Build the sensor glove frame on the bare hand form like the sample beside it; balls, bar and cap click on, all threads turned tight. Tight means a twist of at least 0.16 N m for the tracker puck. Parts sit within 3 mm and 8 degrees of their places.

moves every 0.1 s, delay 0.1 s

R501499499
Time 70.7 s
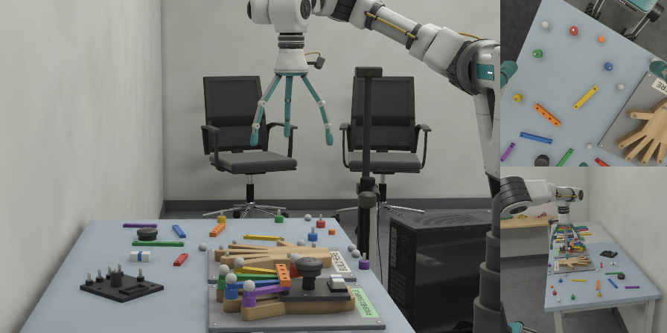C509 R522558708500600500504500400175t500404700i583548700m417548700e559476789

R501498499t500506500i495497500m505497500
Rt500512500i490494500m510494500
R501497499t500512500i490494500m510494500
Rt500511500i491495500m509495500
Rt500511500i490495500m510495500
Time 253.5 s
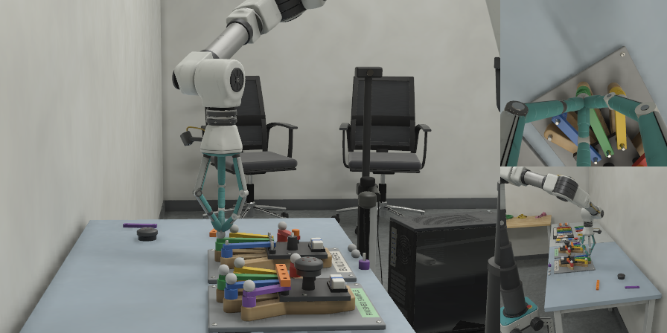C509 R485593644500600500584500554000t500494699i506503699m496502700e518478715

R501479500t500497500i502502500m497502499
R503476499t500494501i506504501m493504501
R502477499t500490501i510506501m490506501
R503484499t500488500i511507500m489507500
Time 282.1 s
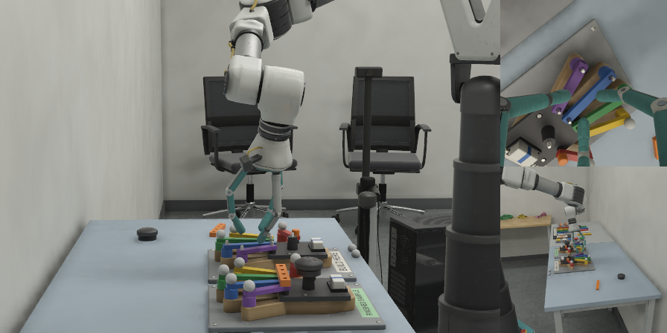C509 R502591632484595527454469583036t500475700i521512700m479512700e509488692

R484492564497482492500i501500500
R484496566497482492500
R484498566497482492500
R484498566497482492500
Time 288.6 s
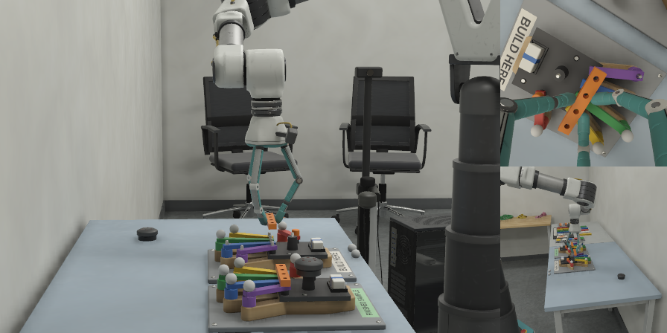C509 R509589640502600500400502494020t500483700i514508699m486508699e497483722

R501505500t500504499i500498499m500498499
R501511500t500503499i500499499
R501516500i501499500m500499500e502504494
R501516500t500505499i499498500m501498500e502504494
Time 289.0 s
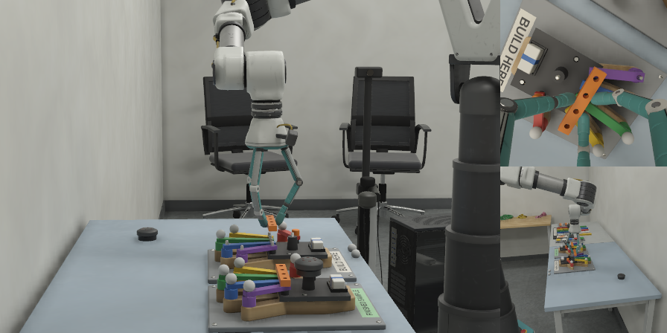C509 R509591640502600499400502494021t500483700i515509699m486508699e498484721

R501513500500499501500i498497499m502497499e502505495
R501510500t500506499i497496499m503496499
Rt500504499i498497499m502497499
R501501500500500500500i500498500m500498500
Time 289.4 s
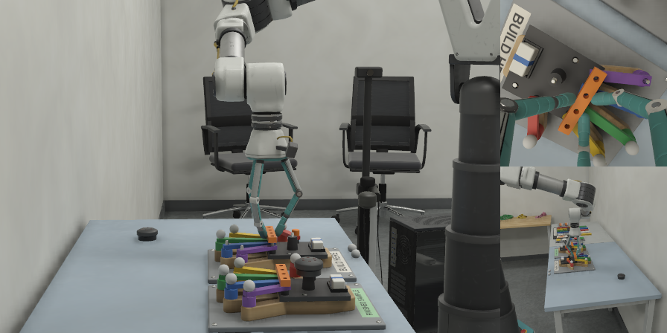C509 R509596640502600500400502493020t500483700i514509699m486509699e498485720

Rt500503499m499498500
Ri501499500m499499500
Rt500503499
hold
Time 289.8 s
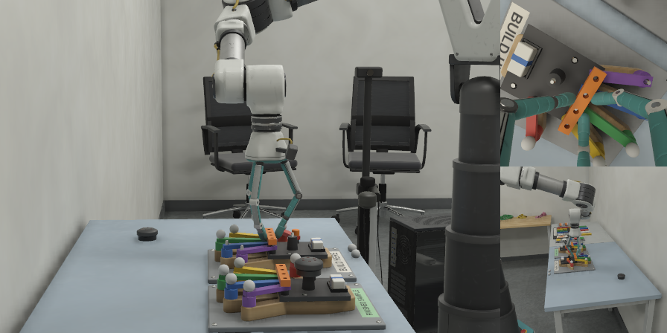C509 R509596640502600500400502493021t500483700i515509699m485509699e499485720

R502500500
R502501500m501498499
R501502500t500502500i500499500m500499500
Rt500500501i500499500m499500500
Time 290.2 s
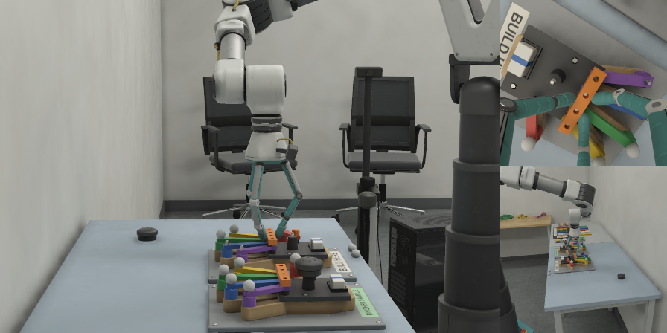C509 R509596640502600500400502493022t500483700i515509699m486509699e499485720

Rt500499500i501501500m499501500
Rt500498499i502501500m498501500
Rt500498499i503502500m497501500
Rt500497500i503502500m497502500
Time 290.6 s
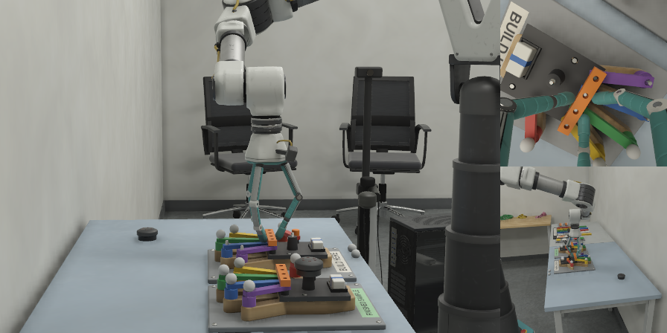C509 R509597640502600500400502493025t500481700i516510699m484510699e499486720

Rt500497500m497502500
Rm498501500
R502495500i501500500
R503488500500500502500
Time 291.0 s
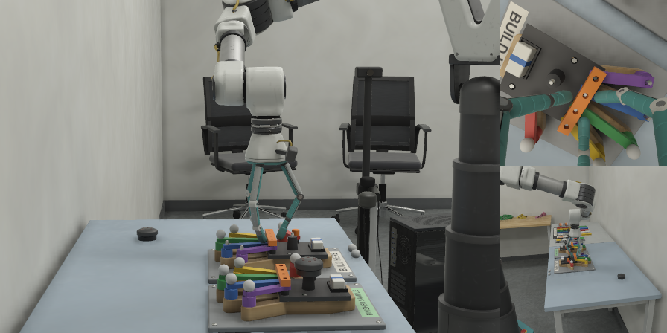C509 R509597640502600500400502493032t500477700i519511699m481511699e499486720

R503485500t500505500i496497500m504498500
R503488500
Rt500505500m504498500
Rt500505500i496498500m504497500
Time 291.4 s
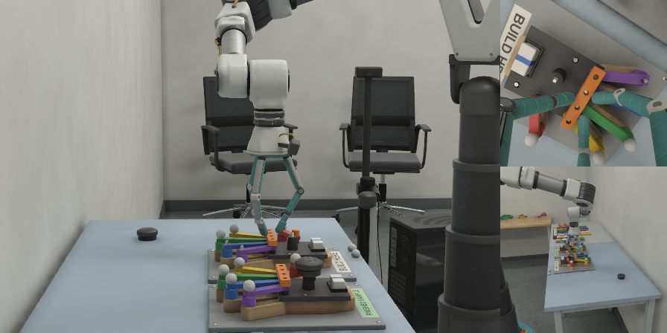C509 R509593640500600500400500493023t500482700i515509699m484510699e498484720

Rt500501500i499499500m501499500
Rt500510497i487493496m512493496
Rt500501500i499499500m501499500
Rt500507498i492496497m508495497
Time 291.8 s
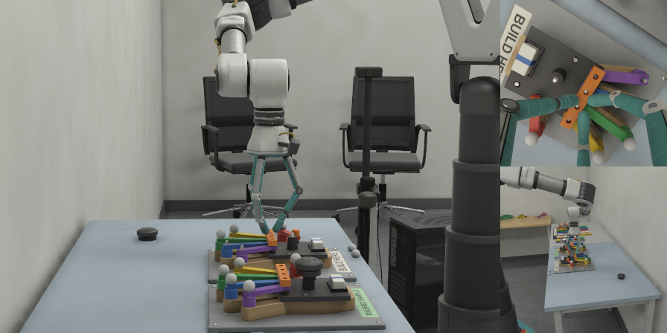C509 R509593640500600500400500493006t500490698i508504697m492505697e498484720

R502501500t500496501i505503502m496502502
R502504500t500497501m497502502
R502506500
hold
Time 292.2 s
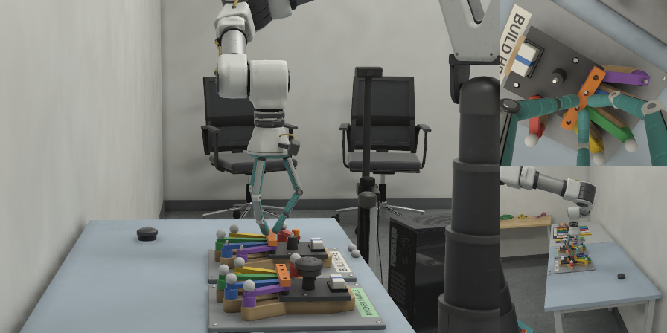C509 R509594639500600500400500493013t500486699i511506699m489506699e498484720

hold
Ri502501501m498501501
Rm498502501
hold
Ri503501501
R502507501
R502512501i503501502m498502502
R502517502i504502502m498503502
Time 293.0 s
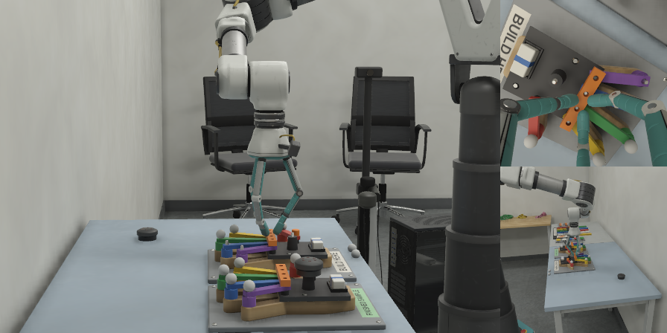C509 R509594639500600499400500493013t500486699i510506698m489506698e498484720

R502521502501500500500
Ri505502503m498503503
R502520503t500501500i503502503m498503503
Rt500507498i495497500m507498500
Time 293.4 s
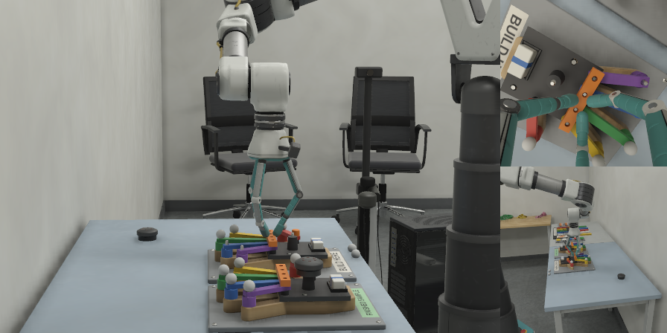C509 R509595639499600499400499494013t500486699i510505697m488505697e499485719

Rt500514495i487492496m515494496
Rt500519493i480489492m522490493
R502519504i481488492m520490492
Rt500514495m514493494
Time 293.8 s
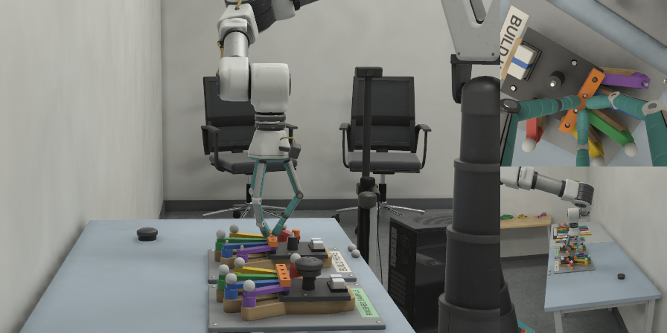C509 R510596639500600499400500493000t500492696i504503694m496501694e499486719

Rt500512497i487492496m512494496
R498513504t500511497i488493496m511495497
R498508504i487492496m512495496
R498501503t500509497i489494497m510496497
R498494503t500501500i499499501m501501501
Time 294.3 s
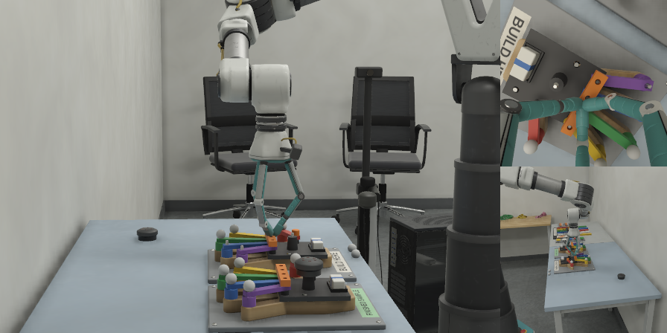C509 R510596639500600499400500493000t500493696i504502694m496500694e499486719

R499487503t500492502i510506504m491508504
R502481504t500489503i513509505m488510505
R513479507t500489502i511507503
R529482513t500493501i507504501m493504501
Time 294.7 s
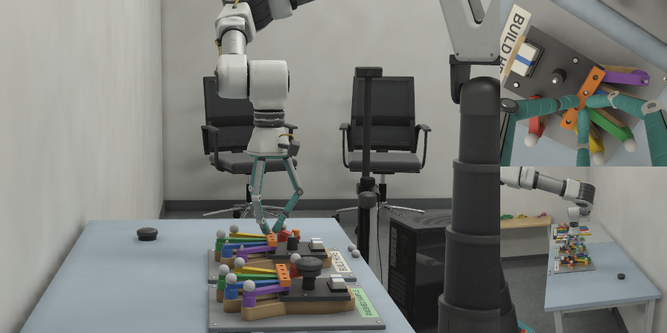C509 R509592640500600500400500493020t500483699i514508699m486508699e498483721

R544488520
R555492525i502501500
R561496528
R562498529
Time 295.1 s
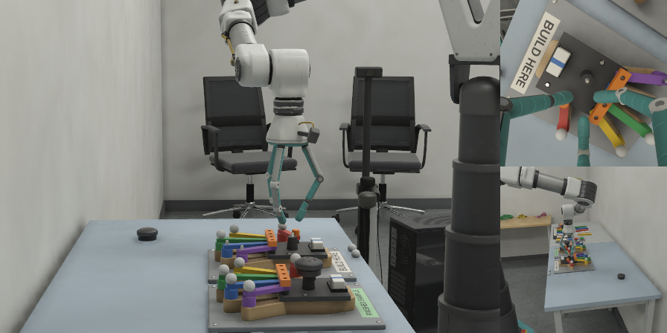C509 R521588645500600500400500493030t500478699i518511699m482511699e497482724

R563503529
R562508528
R557516526e506515496
R548525522
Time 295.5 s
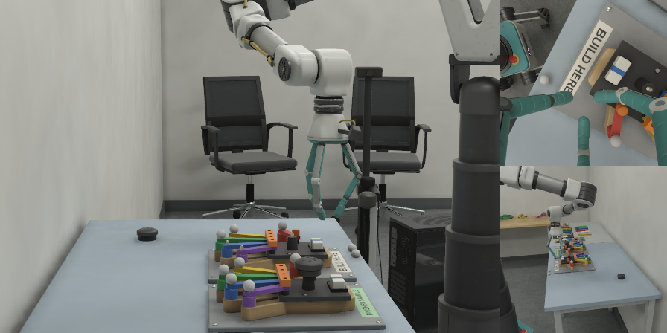C509 R544590656500600500400500493030t500478699i519511699m481511699e498486725

R534530516
R521530509
R509522505
R503512501
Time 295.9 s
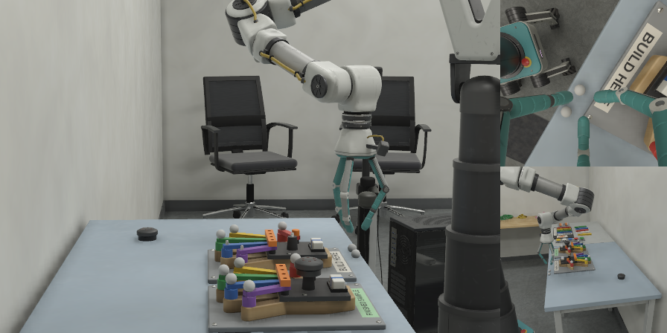C509 R554599661500600500400500493030t500478699i519511699m481511699e501492723

hold
hold
hold
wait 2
R502506500
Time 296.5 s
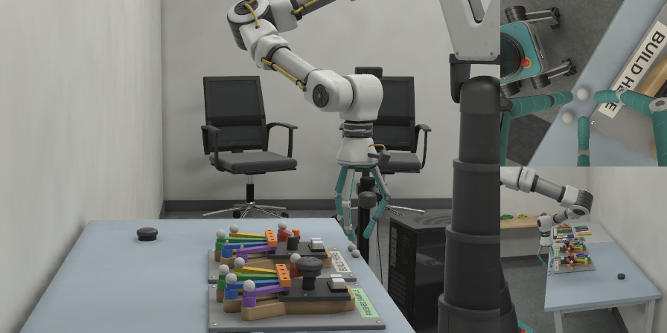C509 R554601661500600500400500493030t500478699i519511699m481511699e501493723

R502513501
R503519501
R502520501
R502519501
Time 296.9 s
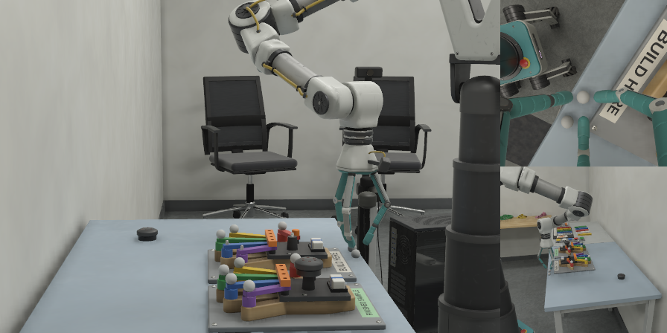C509 R555607662500600500400500493030t500478699i519511699m481511699e503496722

R501517500
R502511500
hold
hold
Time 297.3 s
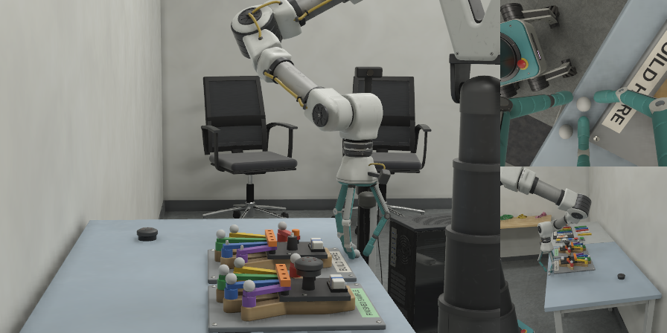C509 R555611662500600500400500493030t500478699i519511699m481511699e504498722

Rt500502500i498499500m502499500
R501499500t500504500i496498500m504498500
Rt500504500i496498500
Rt500504500i496498500m504498500
Rt500504500i497498500m503498500
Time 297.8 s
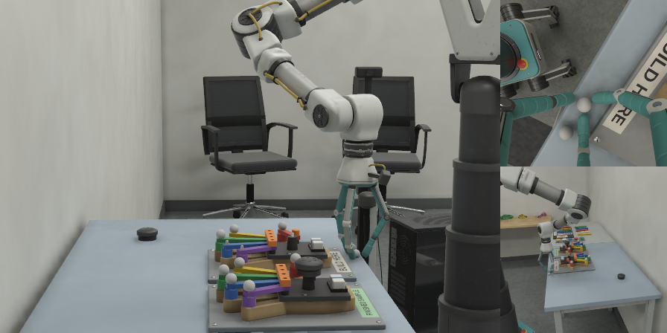C509 R555612662500600500400500493023t500482699i515509699m485509699e504498722

Rt500504499i495497498m505497498
Rt500501500i499499500m501499500
Rt500502499i496498499m503498499
Rt500504499i495497499m504498499
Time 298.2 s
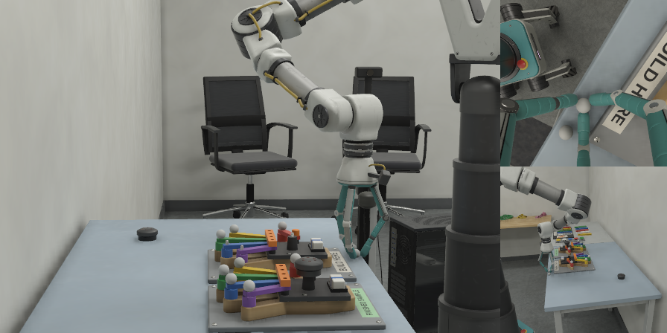C509 R555611662500600500400500493016t500485699i513507699m488507699e504498722

hold
hold
R501491500t500503499
R501481500
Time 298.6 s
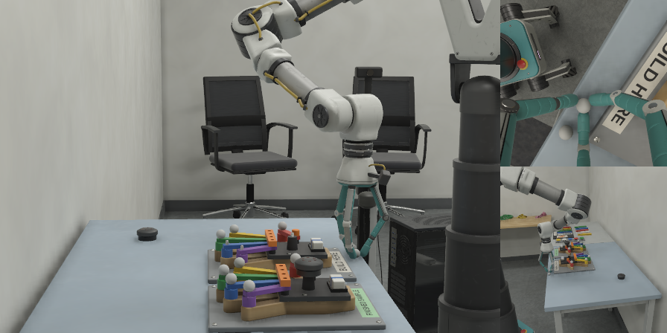C509 R555611662500600500400500493015t500486699i512507699m488507699e504498722

R498465498500501500500
R494454495500503500500
R483447488500508500500
R472449481500512500500
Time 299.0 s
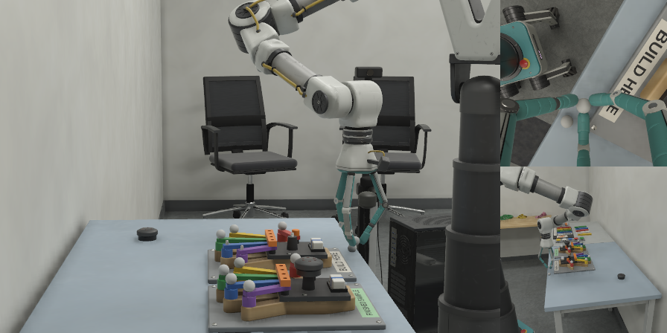C509 R554602661500600500400500495015t500486699i512507699m488507699e502494723

R459460473500517500500
R450473467500520500500
R445485463500523500500e496488495
R443493462500524500500
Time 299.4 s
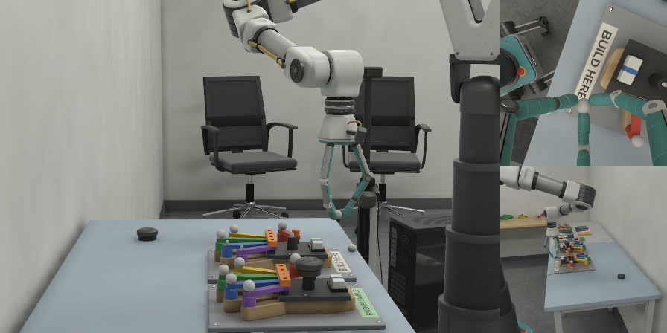C509 R542588653500600500401500512015t500486699i512507699m488507699e498486725

R443497462500524501500
R443498461500524501500
R443499462500524501500
R442499462500524501500
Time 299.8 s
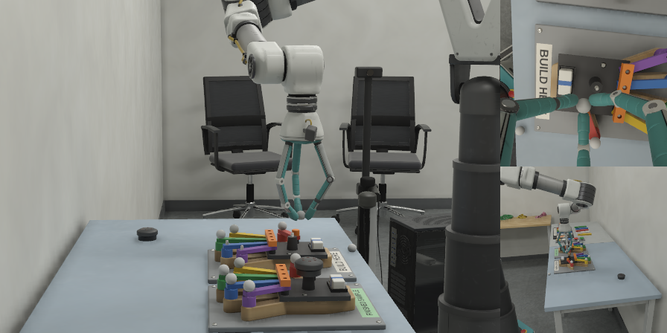C509 R522587640500600500408500538015t500486699i512507699m488507699e498484720

R445500464499523501500
R450501467499521501500
R461503475499516501500
R473504482499511501500
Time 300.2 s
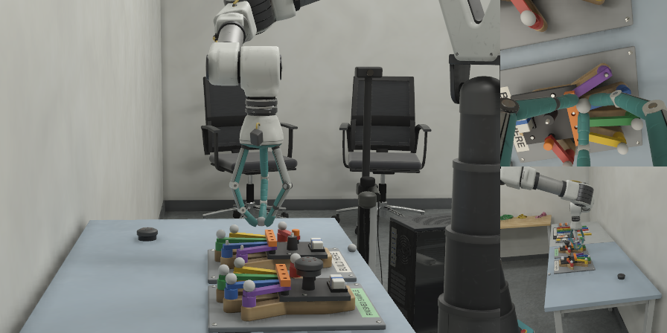C509 R501587626501600501423500564015t500486699i512507699m488507699e501486710

R486504490500506501500
hold
hold
hold
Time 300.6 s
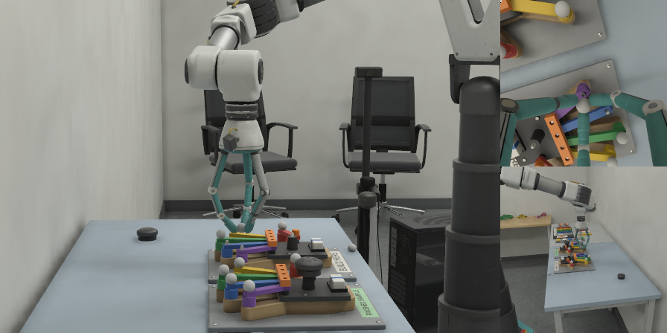C509 R496589623500600501428500570015t500486699i512507699m488507699e502487707

hold
R501504500
R502510500
R502516500
R502516500
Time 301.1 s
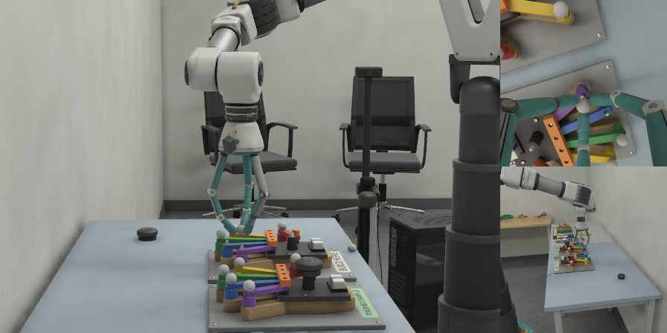C509 R496590623500600500428500570015t500486699i512507699m488507699e502487706

R502514500
R502509500
R501505500
R501502501
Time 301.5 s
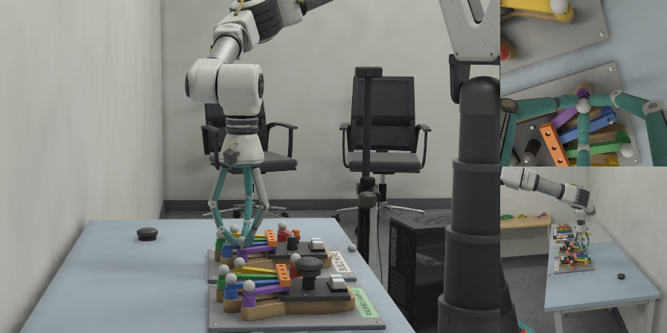C509 R496596622500600501428500569015t500486699i512507699m488507699e504490705

hold
hold
hold
R501500500t500504499i493495497m506497498
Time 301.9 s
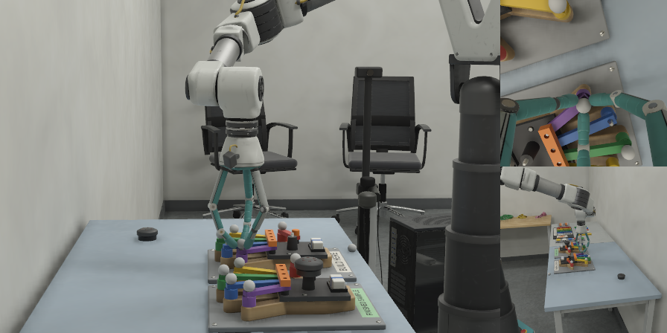C509 R496596623500600500428500570015t500486699i512507699m488507699e504490705

R501501500t500505499m507496498
Rt500502499i498498499m502499499
Rt500499500i501501500m499501500
Rt500498500i501501500m498501500
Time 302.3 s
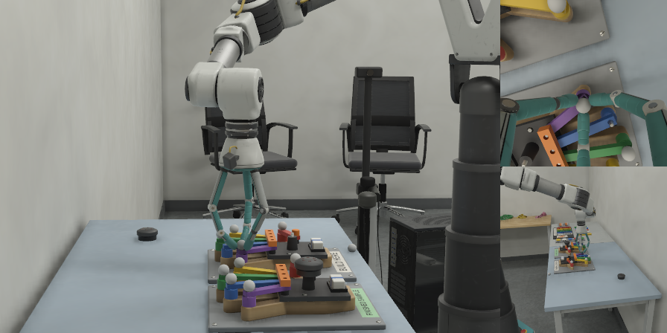C509 R496597623500600500428500570016t500485699i513507699m488507699e504491705

Rt500498500i502501500m498501500
Rt500497500i502501500m497502500
Ri504502500
Rt500498500m498501500
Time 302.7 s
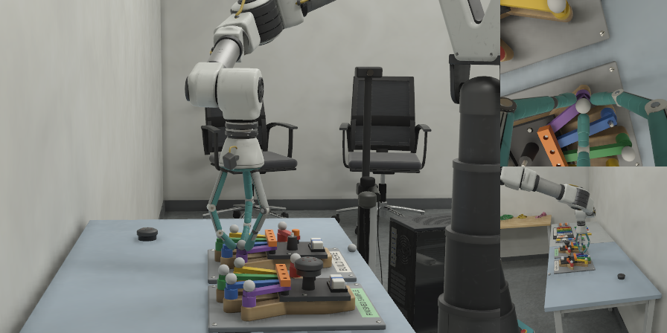C509 R496597623500600500428500570022t500482699i515508699m485509699e504491705

R502498500
R502494500
R502489500m499501500
R501485501t500499500
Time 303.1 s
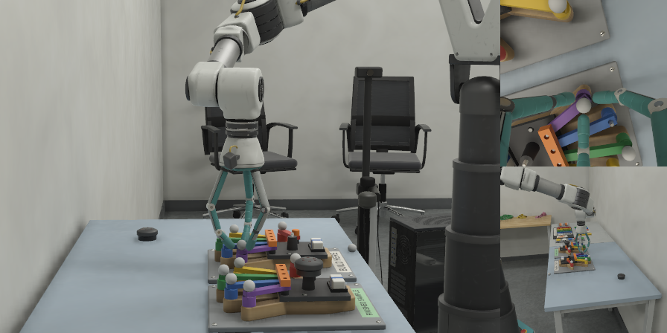C509 R496596622500600500428500569026t500481699i517510699m484509699e504490705

R501484501
R501488501
hold
hold
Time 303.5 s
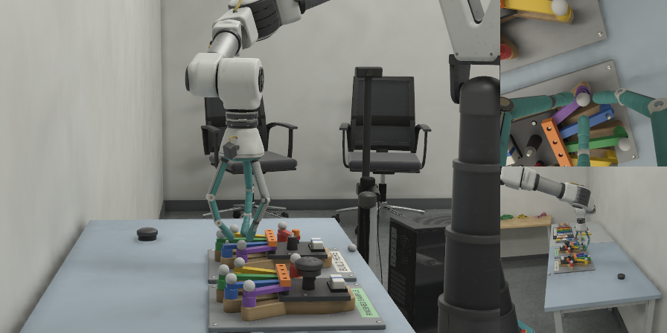C509 R496592623500600500428500570027t500480699i517510699m483510699e503488706

Rt500501500i498499500m501499500
Rt500503500i496498500m503498500
hold
Rt500503500i496498500m503498500
Rt500503500i496498500m503498500
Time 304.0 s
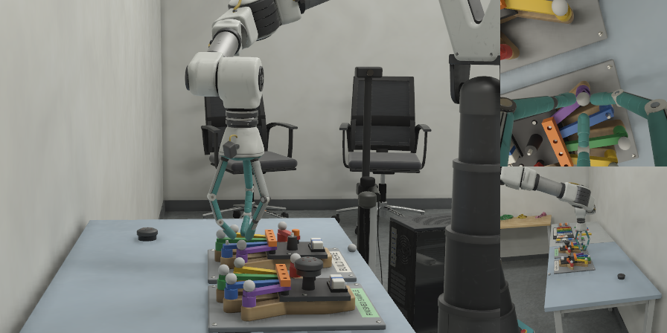C509 R496592623500600500428500570020t500483699i514508699m486508699e503488706

Rt500503501m503498501
Rt500503501i496498501m503498501
Rt500504500i496498500m504498500
Rt500506500i496497500m505497500
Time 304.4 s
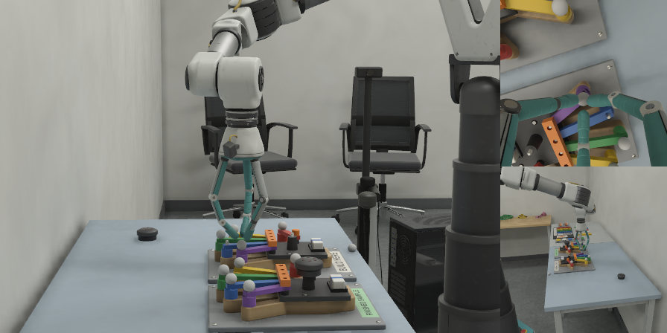C509 R496592623500600500428500570011t500487700i509506700m489506700e503488706

Rt500505500i495497500m505497500
Rt500505500i496497500m504497500
Rt500505500i496498500m505497500
R502499500t500505498i493496497m507496497
R502502500t500510496i487492494m513493494
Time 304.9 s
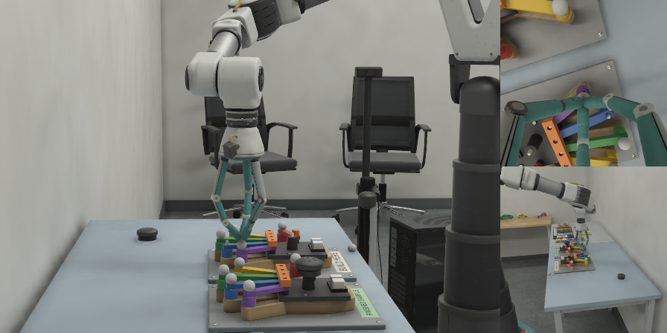C509 R496592623500600500428500570000t500494700i505503700m494503701e503488706

R502505500t500506498i492495497m508496497
R501505500
hold
Rt500508497i489493495m511494495
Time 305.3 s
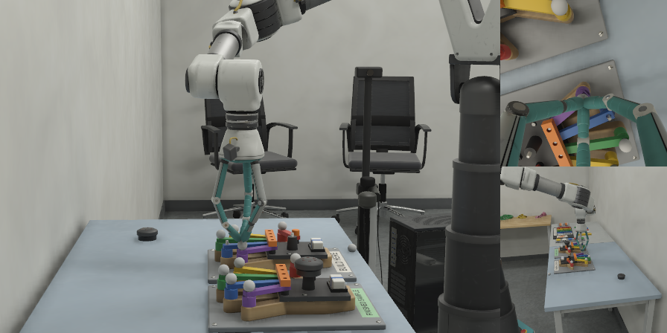C509 R496593623500600500428500570000t500494700i504503700m495503700e503489706

hold
hold
R502507501
R502512501m511494496
R502517501
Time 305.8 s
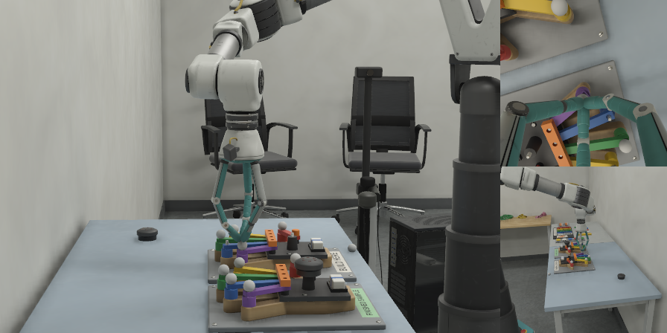C509 R496593623500600500428500570000t500495699i504503700m495503700e503489706

R502520502500500500500
R502521502i489493496
hold
hold
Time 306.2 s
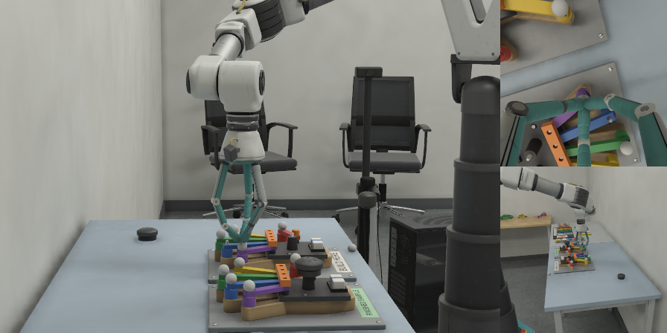C509 R496594622500600499428500570000t500496699i505504699m495504699e504489705

hold
R502514503
R501508502m511493497
R501501502t500503499i493495498m507495498
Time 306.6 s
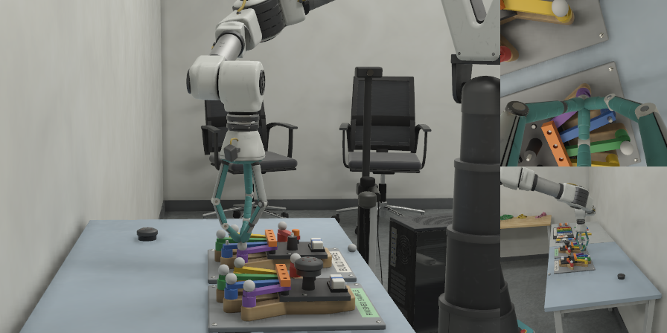C509 R496594622499600499428500570000t500496699i505504699m495504699e504490705

R501493502t500497500i501499499m500499499
R503486503500501500500t500493501i506502500m495502500
R508480505500502500500t500497500i503502500m497502500
R520479515500505500500t500493501i507504501m493504501
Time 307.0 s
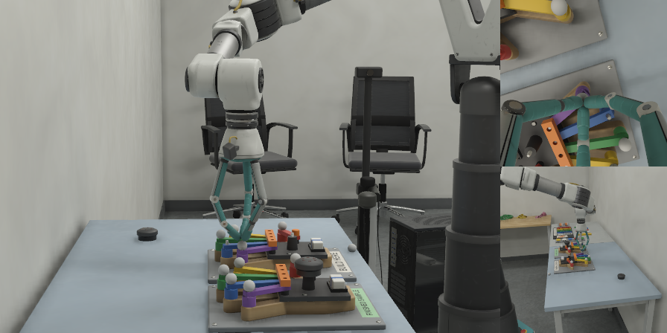C509 R496592623500600500429500570005t500490699i508504699m492504699e503489706

R533484527500508500500t500490500i509506500m491506500
R545490538500512500500t500489500i510506500m491506500
R552494544500514500500
R555497546500515500500e494497536
